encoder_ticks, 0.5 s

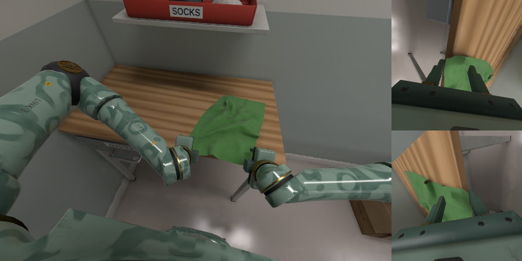R joints 75 40 -107 135 49 -109 48, 418 -134 821, 64 2 -77, -77 0 -64, 52. L joints 91 23 -122 131 59 -108 67, 416 92 821, 64 0 -77, 77 0 64, 52. Torso joints 277. Base. Head 11 54. Camera 163 15 1302, 57 12 -81, 20 -98 0
2907,2499,829,3580,2600,812,2598,52,3089,2311,657,3533,2717,814,2812,52,277,0,0,2048,2178,2666

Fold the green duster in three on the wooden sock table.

2907,2499,830,3581,2601,812,2598,45,3090,2312,658,3534,2718,814,2810,44,277,0,0,2048,2178,2666
